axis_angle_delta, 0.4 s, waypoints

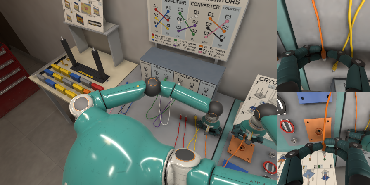R 413 -404 114, 12 1 -99, 1 100 1, 4, tips 0 -11 129, 12 9 130, -12 10 130. L 441 -254 1, 12 -4 -99, 1 100 -4, 15, tips 0 17 130, 12 -15 130, -12 -15 130. Base. Camera -114 -258 868, 52 43 -74, 55 -83 -10

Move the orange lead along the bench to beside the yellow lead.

right position: 0.0 0.0 0.0; rotation: 0.09 0.04 0.99 0.5; gripper: 0.0; thumb: 0.0 1.2 -0.8; index: 0.0 -1.0 -0.5; middle: 0.0 -1.1 -0.6
left position: 0.0 0.0 1.2; gripper: 1.9; thumb: 0.0 0.3 0.1; index: 0.0 -0.2 0.0; middle: 0.0 -0.2 0.0
base: 0.0 0.0 0.0
